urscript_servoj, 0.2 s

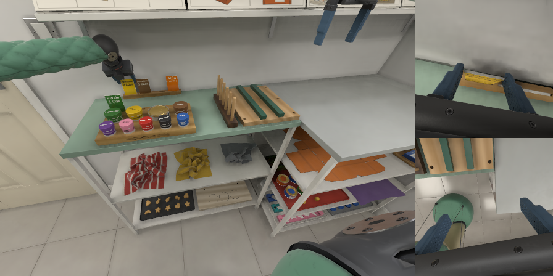R joints 16 119 5 115 124 -96 24, 505 -542 309, 0 0 -100, 0 -100 0, 110. L joints 103 31 -101 87 72 -62 55, 990 82 88, 59 -9 -80, -14 -99 0, 63. Torso joints 482. Base. Camera 139 -32 398, 70 -25 -67, -34 -94 0
servoj([0.2809, 2.0699, 0.0844, 2.0124, 2.1719, -1.6838, 0.4271]) # right
rq_move(0) # right
servoj([1.7992, 0.5414, -1.7603, 1.5241, 1.2492, -1.0866, 0.9640]) # left
rq_move(109) # left
set_torso([0.482])
set_base([0.000, 0.000, 0.0000])

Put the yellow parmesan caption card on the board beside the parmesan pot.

servoj([1.7971, 0.5393, -1.7600, 1.5208, 1.2493, -1.0869, 0.9621]) # left
rq_move(144) # left
set_base([0.000, 0.000, -0.0002])
